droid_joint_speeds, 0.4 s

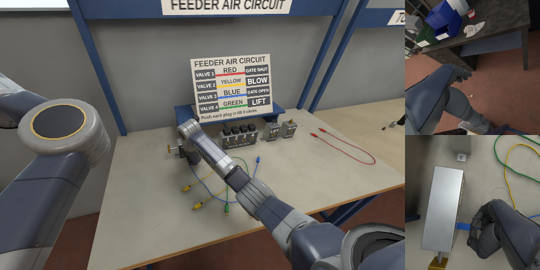R joints 3 55 -37 57 21 -93 143, 653 -80 38, 47 49 -73, -20 -75 -63, 0, tips 16 39 106, 19 54 108, 6 45 63, -10 43 56, -22 41 51. L joints -13 109 77 58 48 98 -110, 487 449 333, 7 -1 -100, 58 -81 5, 96, tips 15 12 123, 21 -106 124, 4 -106 125, -13 -107 122, -28 -104 102. Torso joints 590. Base. Camera 114 -21 603, 75 -20 -63, -25 -97 0

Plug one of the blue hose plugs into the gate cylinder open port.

[0.04, -0.09, -0.01, 0.18, -0.03, -0.08, 0.04, 1.00, 0.000, 0.000, 0.000, 0.000, 0.000, 0.000, 0.000, 0.000, 0.000, 0.000, 0.000, 0.000, 0.000, 0.000, 0.000, -0.02, 0.01, -0.01, 0.05, -0.01, -0.02, -0.03, 0.00, 0.000, 0.000, 0.000, 0.000, 0.000, 0.000, 0.000, 0.000, 0.000, 0.000, 0.000, 0.000, 0.000, 0.000, 0.000, 0.000, 0.001, 0.000, 0.001]
